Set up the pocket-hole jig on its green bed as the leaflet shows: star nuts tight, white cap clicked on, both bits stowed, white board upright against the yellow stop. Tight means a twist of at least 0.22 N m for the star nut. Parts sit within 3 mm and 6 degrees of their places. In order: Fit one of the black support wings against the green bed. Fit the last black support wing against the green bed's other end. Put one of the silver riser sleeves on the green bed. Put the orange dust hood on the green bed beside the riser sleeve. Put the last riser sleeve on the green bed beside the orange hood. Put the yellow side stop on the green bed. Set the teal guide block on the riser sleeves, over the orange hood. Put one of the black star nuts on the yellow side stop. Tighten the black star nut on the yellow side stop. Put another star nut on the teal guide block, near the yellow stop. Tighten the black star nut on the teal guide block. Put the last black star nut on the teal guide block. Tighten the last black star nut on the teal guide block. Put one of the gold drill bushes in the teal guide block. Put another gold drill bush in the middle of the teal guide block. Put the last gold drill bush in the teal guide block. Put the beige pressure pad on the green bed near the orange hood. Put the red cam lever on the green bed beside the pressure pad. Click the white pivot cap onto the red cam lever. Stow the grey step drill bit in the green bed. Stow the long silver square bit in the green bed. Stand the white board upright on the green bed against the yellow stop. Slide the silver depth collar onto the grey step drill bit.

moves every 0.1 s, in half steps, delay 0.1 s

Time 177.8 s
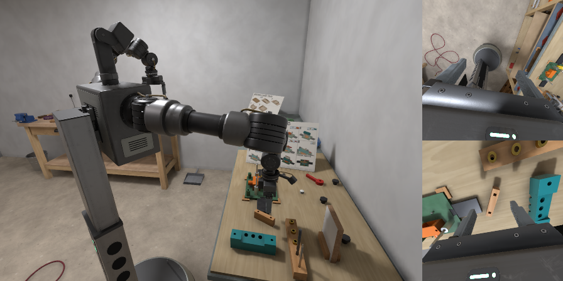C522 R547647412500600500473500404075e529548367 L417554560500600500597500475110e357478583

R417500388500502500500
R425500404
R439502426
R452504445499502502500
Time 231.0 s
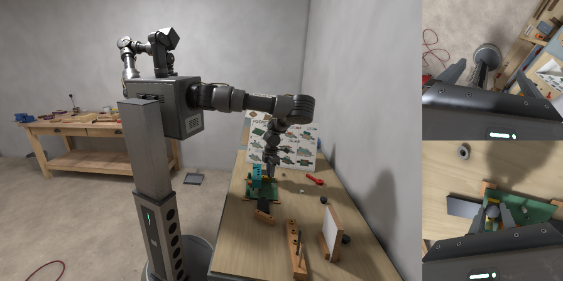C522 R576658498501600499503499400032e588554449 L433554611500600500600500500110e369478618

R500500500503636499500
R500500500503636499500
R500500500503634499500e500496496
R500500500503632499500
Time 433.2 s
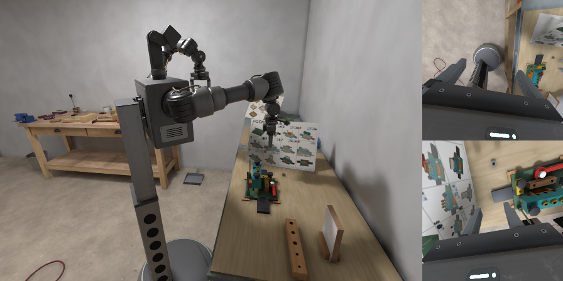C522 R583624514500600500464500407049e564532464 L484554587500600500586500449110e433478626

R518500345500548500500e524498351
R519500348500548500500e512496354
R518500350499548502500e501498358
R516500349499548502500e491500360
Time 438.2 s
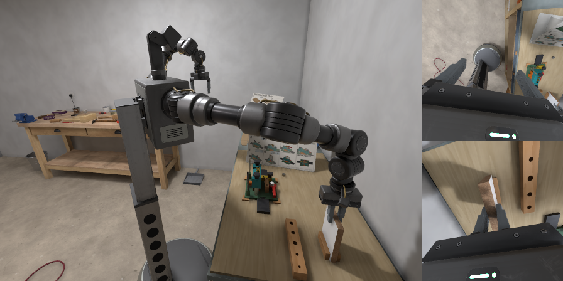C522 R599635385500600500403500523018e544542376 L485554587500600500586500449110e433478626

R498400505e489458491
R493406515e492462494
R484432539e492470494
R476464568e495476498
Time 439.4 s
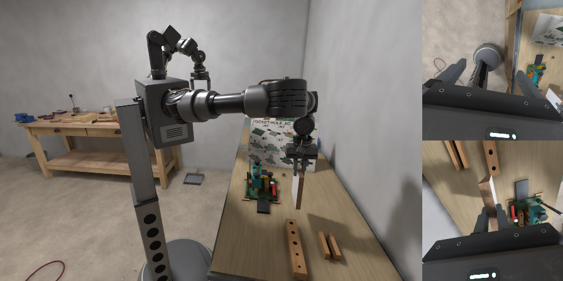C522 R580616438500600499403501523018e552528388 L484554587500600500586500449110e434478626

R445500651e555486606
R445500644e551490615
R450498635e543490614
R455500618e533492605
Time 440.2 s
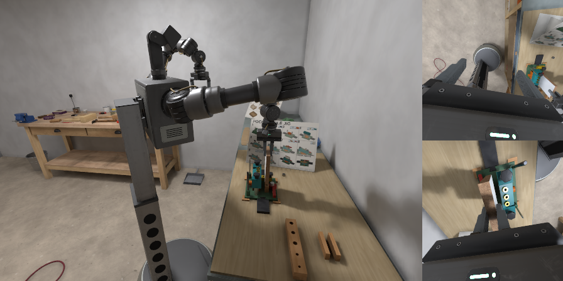C522 R564617479500600500403500523018e565525423 L484554588500600500586500449110e434478626

R496532509
R498522504
R500508500
hold
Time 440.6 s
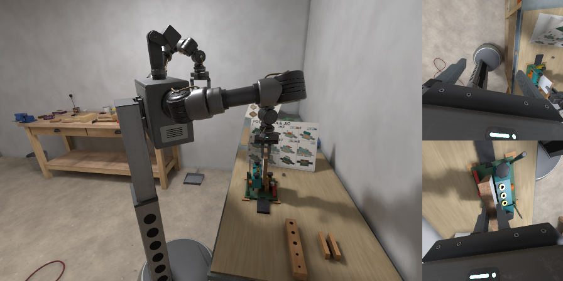C522 R564622480500600500403500523018e565529425 L485554587500600500586500449110e434478626

R498498499
hold
hold
hold
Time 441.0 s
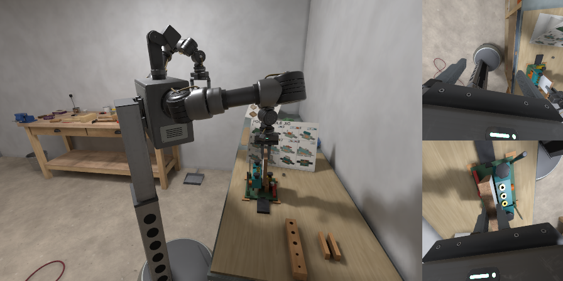C522 R564623480500600500403500523018e565529425 L484554587500600500586500449110e433478626

R497500501
R495504502
R490506502
R490508502
R493508501
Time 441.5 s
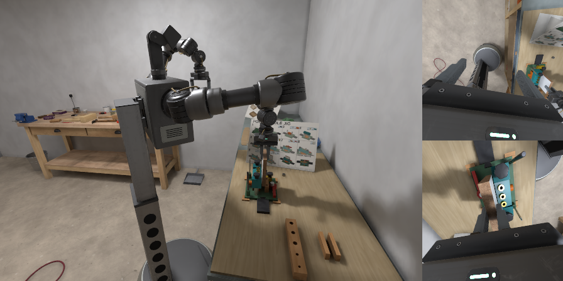C522 R562624480500600500403500523018e566529425 L484554587500600500586500449110e433478626

R497510501
R500510500
R500508500
R498508499
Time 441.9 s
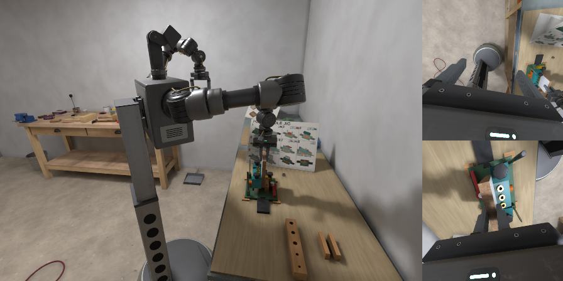C522 R562626480500600500403500523018e566531426 L484554587500600500586500449110e433478626

R498508499
R498510499
R500510500
R500510500
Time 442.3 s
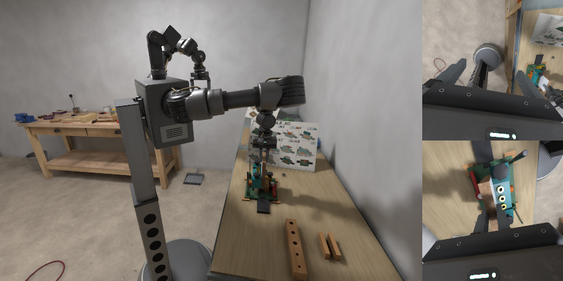C522 R562628480500600500403500523018e566532426 L484554587500600500586500449110e433478626

R500510500
R500510500
R500512500
R500510500
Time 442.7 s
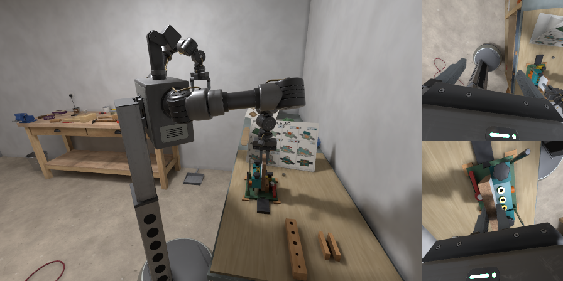C522 R562630480500600500403500523018e566534426 L484554587500600500586500449110e433478626

R500510500
R499510502
R499512502
R498512504
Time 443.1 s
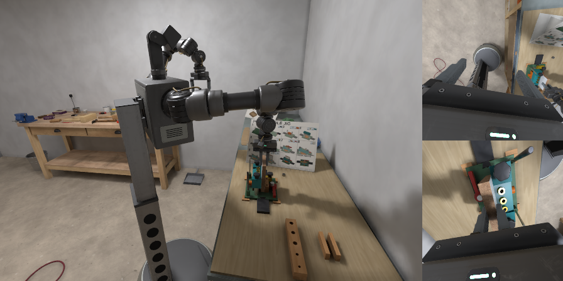C522 R562633481500600500403500523018e567536427 L484554587500600500586500449110e433478626

R500510504
R500510504
R501510503
R500508500
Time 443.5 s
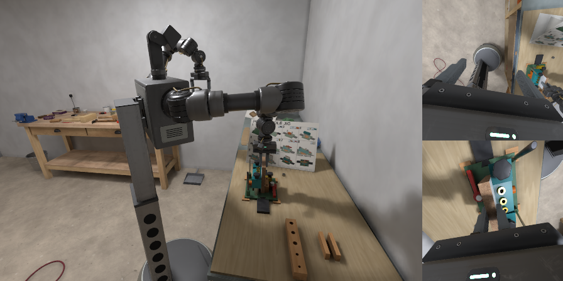C522 R562635481500600500403500523018e567538428 L484554587500600500586500449110e433478626

hold
hold
R498502499500500500514
hold
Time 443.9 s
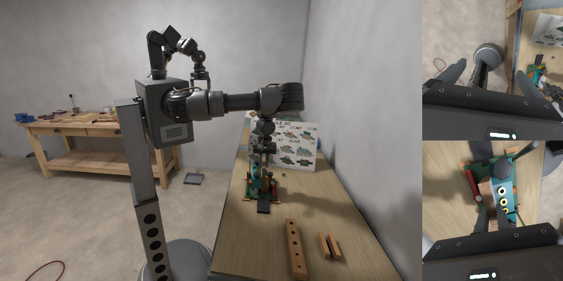C522 R562635481500600500403500523018e567538428 L484554587500600500586500449110e434478626

hold
hold
R500496500
R500488500
R502474501
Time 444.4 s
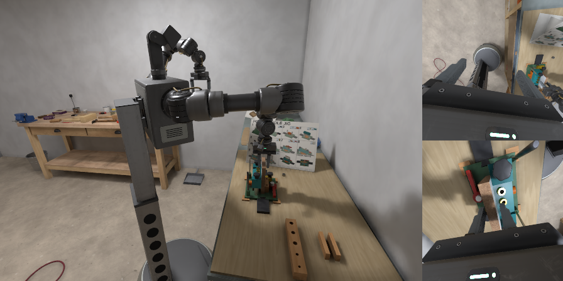C522 R562635481500600500403500523032e567538428 L484554587500600500586500449110e434478626

R504448500500498500500e496458494
R518426499497490497500
R541416501493474490500
R569430507490456484500
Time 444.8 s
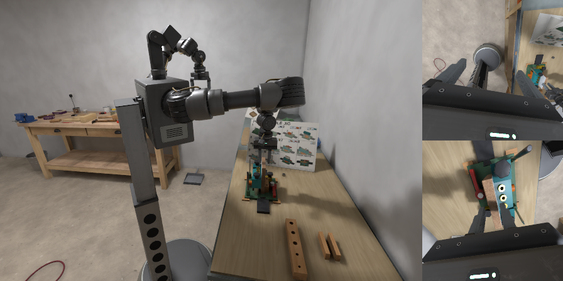C522 R564625481501600499402501519032e566528427 L484554587500600500586500449110e434478626

R601460520481434478500
R619500534471418476518e501480595
R620542555463406475500e501508632
R609570574457404474500
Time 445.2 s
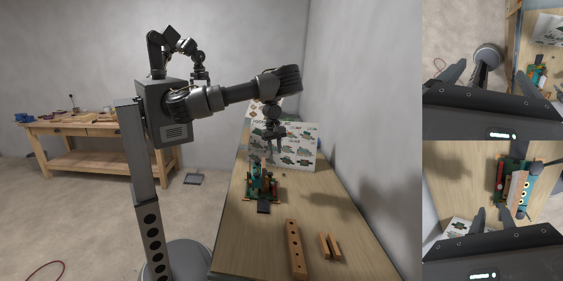C522 R583619485517598490404514475032e566524443 L484554587500600500586500449110e433478626

R587590588455412477500
R568600592458422481500e475592662
R546606587463436485500e467612636 Le502500501
R530606573468450488500e461622605
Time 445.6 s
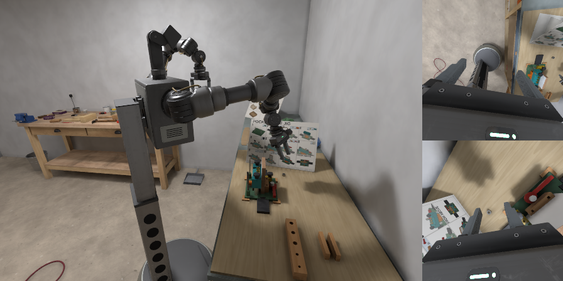C522 R600638503539589478438508422050e562539472 L484554588500600500586500449110e434478626

R516602551477468492500e461618577
R508592535485480495500e463602553
R503572517493490497500e473576525
R499554508e482556510
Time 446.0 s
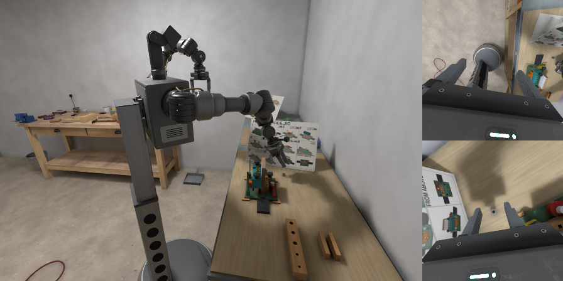C522 R602654511545585475451500413050e555559484 L484554587500600500586500449110e433479626

R499532502501498498500e493534497
R497518501e497522497
hold
hold
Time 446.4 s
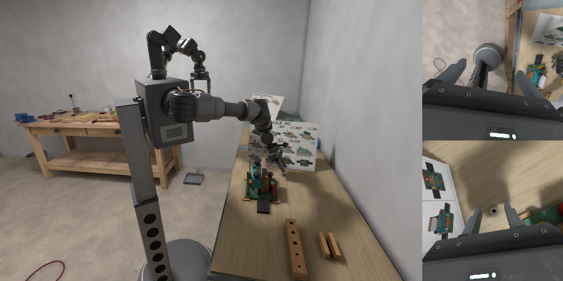C522 R602659511546585475453500412050e554563483 L484554587500600500586500449110e434478626

R500502500
hold
hold
hold
R500504500
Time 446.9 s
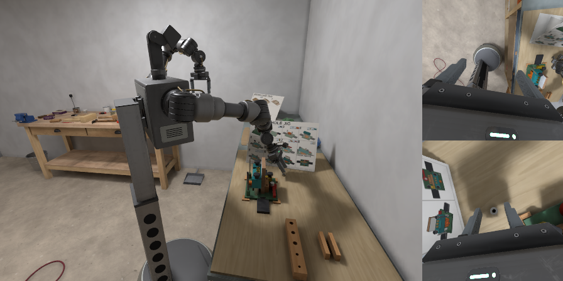C522 R602660511547585475453500412050e554564483 L484554587500600500586500449110e434478626

R499510502
R499522502498500499500
R499532502498500499482
R500534500
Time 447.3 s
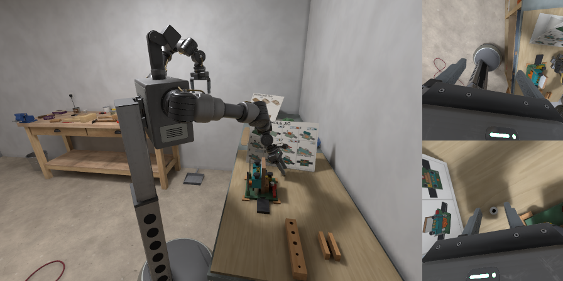C522 R602664512547585474453499412040e552567485 L484554587500600500586500449110e434478626

R500530500
R500520500
R500512500e496516494
hold
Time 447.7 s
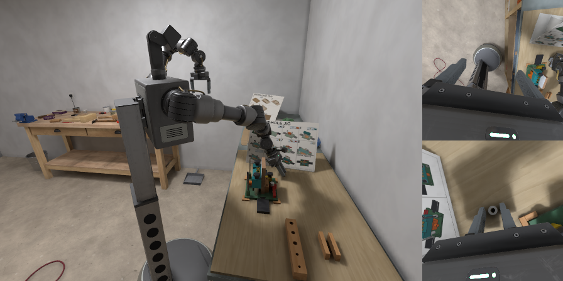C522 R602668512547585474453500412032e550571486 L484554587500600500586500449110e434478626

hold
hold
R500500500500500500468
hold
hold
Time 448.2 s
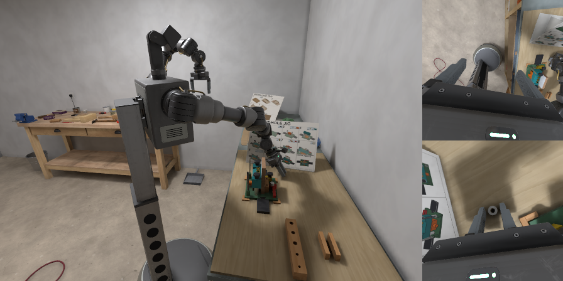C522 R602668511547585474453500412022e550572485 L484554587500600500586500449110e434478626

hold
hold
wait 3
R497492501
R493478506502496501500
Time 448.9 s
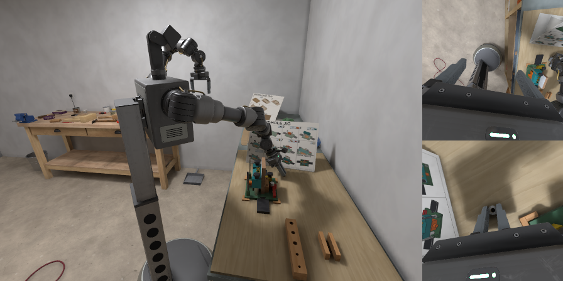C522 R602668511547585474453500412018e550572485 L484554587500600500586500449110e434478626

R476450515502488501500
R452424524501476503500
R424404531500462504500
R406396528500450504500
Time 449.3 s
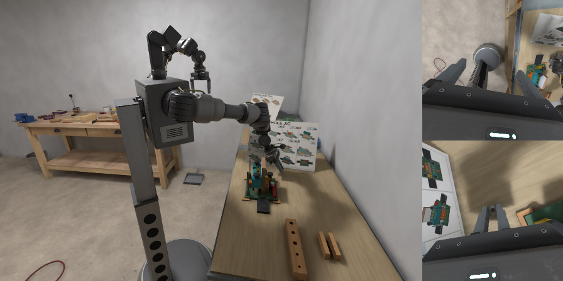C522 R594655516549585482465500406018e557560480 L485554587500600500586500449110e434478626

R398392511501442503500e533390456
R399390485500440500500e528382453
R413392458500444500500e519368449
R428394445498452499500e511376446
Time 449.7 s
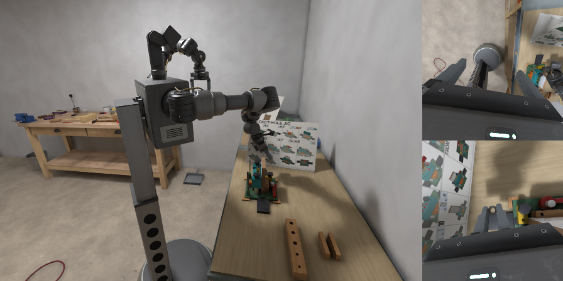C522 R576635515552585502503501400018e562539471 L484554587500600500586500449110e434478626

R450406442498462499500e504398447
R465420451499474497500e501420450
R481450469498484499500
R490476484498492499500
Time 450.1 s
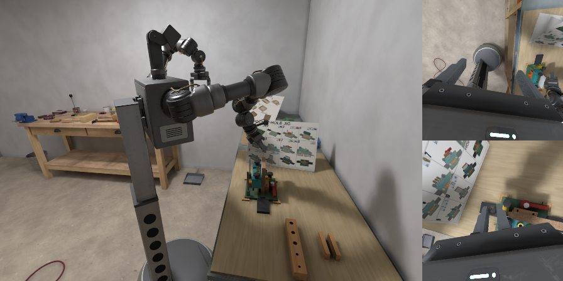C522 R568620506552584512521501402018e563522461 L484554587500600500586500449110e434479626

R498494495
hold
hold
hold
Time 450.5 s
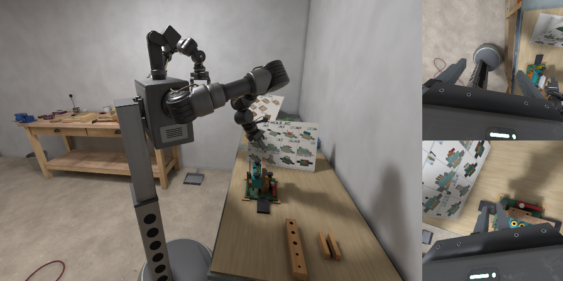C522 R568619505552585512524500403018e563522461 L484554587500600500586500449110e433479626

hold
B497500497
B486500488
B470501473
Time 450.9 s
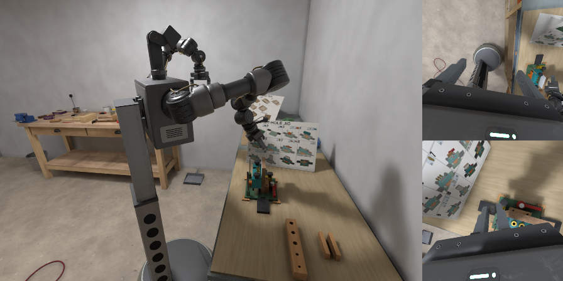C522 R568619504552585512523500403018e560522459 L484554587500600500586500449110e433479625

R492496494 B456502458
R488492488 L486494487 B447503449
B445503450
B447502453
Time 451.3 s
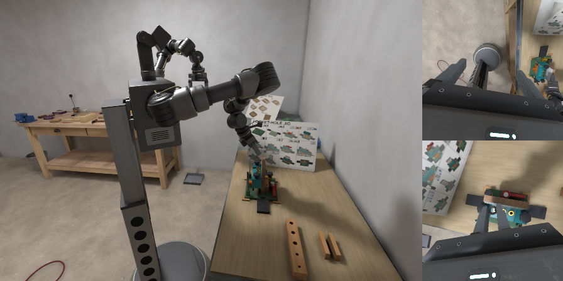C522 R551619481553585506512500401018e537522435 L478554573500600500579500439110e432479616

B459502464
B474501477
hold
R510506507 L512504508
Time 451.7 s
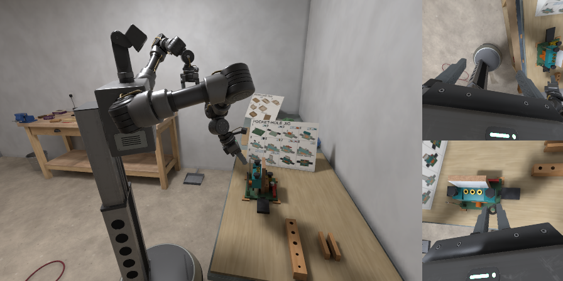C522 R534618464554584501502500400018e521522422 L470553562501600500573500432110e430479611

hold
hold
hold
hold
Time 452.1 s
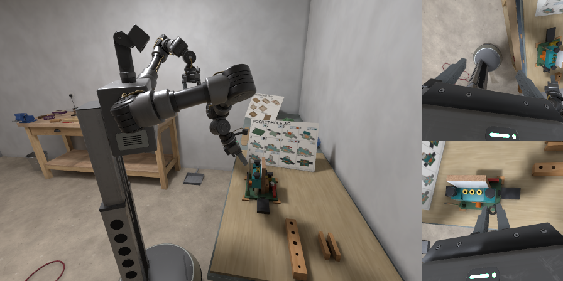C522 R536619465553585501503500400018e521522423 L472554563500600500573500432110e430479611

hold
hold
hold
hold
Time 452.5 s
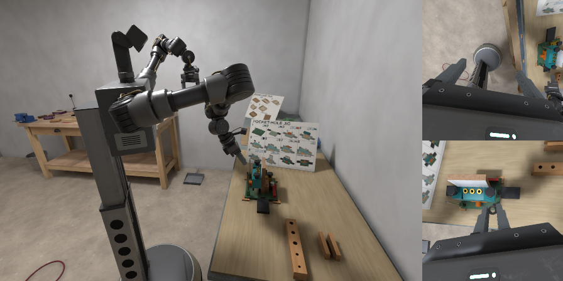C522 R536619465553585501503500400018e521522423 L471554563500600500573500432110e429479611

hold
R496508500
R497520501
R499536502
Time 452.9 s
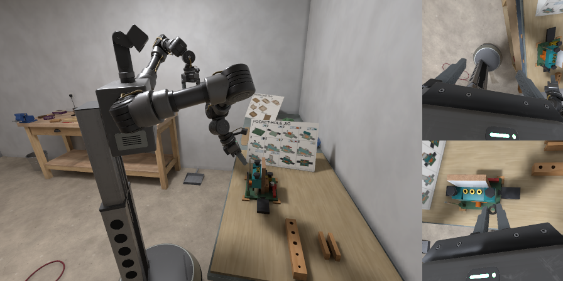C522 R535620465553584501503500400018e522523424 L471554563500600500573500432110e429479611

R502542501
R500536500
R498522499
R498508499
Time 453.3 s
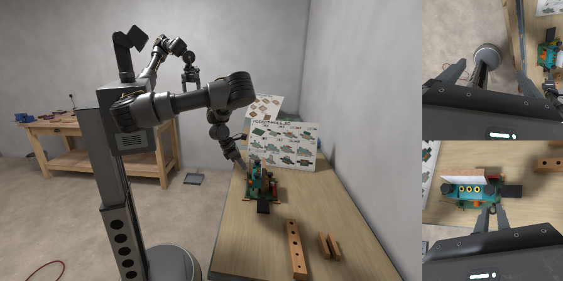C522 R536627465553585501503500400018e523529425 L472554563500600500573500432110e429479611

hold
hold
hold
hold
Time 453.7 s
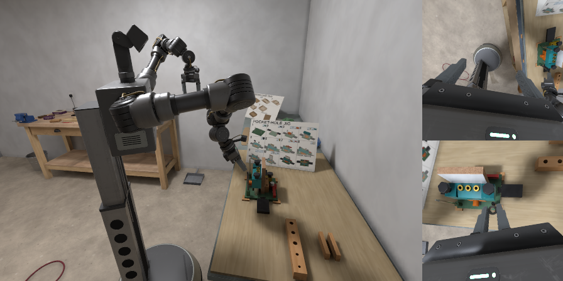C522 R536627465553585501503500400018e523529424 L471554563500600500573500432110e429479611

R503502499
R505502498
R510504498
R512504499
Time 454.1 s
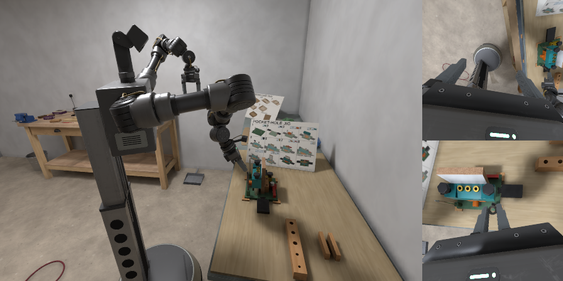C522 R537628465553585501503500400018e523530424 L471554563500600500573500432110e429479611

R513504500
R513504500
R512502499502500501500
R508504497
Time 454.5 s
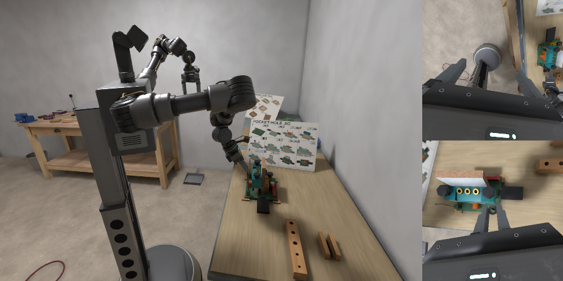C522 R539629465553585501503500400018e523531422 L471554563500600500573500432110e429479611

R505504498
R503508499
R500508500
R497510501
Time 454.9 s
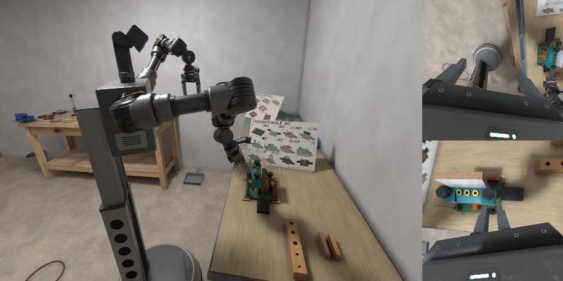C522 R540630465553585502503500400018e523532421 L471554563500600500573500432110e429479611

R497510501
R500510500
R500508500
R500506500
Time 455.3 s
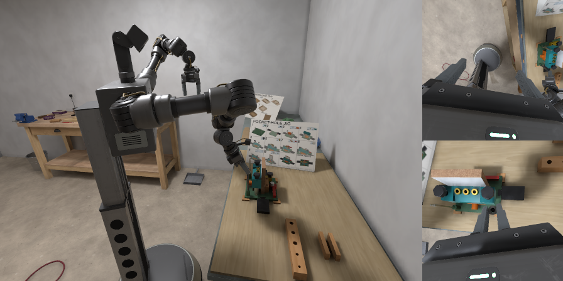C522 R540632465553585502503500400018e523534421 L471554563500600500573500432110e429479611

hold
hold
hold
R500508500
R502520501
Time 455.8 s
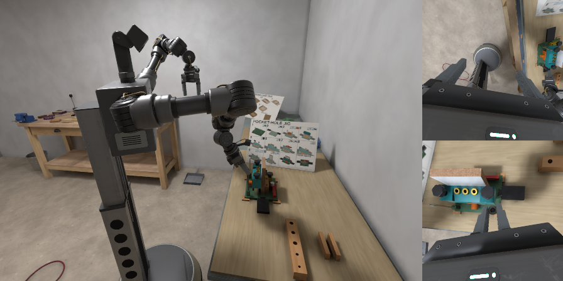C522 R540632465553585502503500400018e523534421 L471554563500600500573500432110e429479611

R502538501
R502550501
R501556503
R501556503e500564489
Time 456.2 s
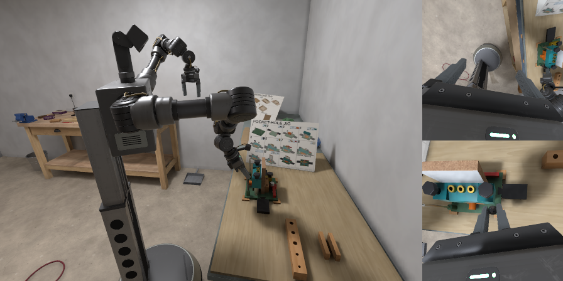C522 R540641465553585502503500400018e524542421 L471554563500600500573500432110e429479611

R502556501
R502558501
R502554501
R501550503
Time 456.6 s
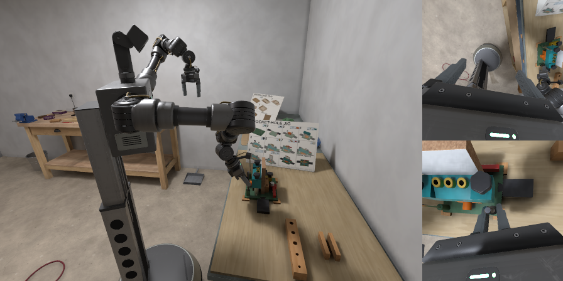C522 R540652465553585502503500400018e523553420 L471554563500600500573500432110e429479611

R501534503
R501520503
hold
hold
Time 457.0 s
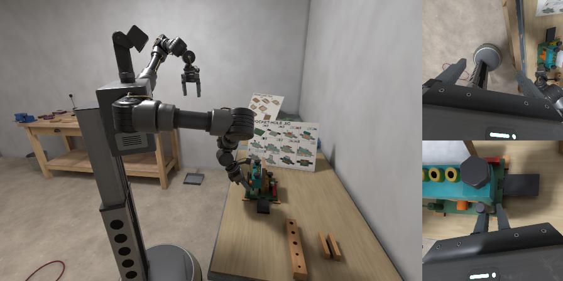C522 R541656466553585502503500400018e523557420 L471554563500600500573500432110e429479611

hold
hold
R498504499500500500516
hold
hold
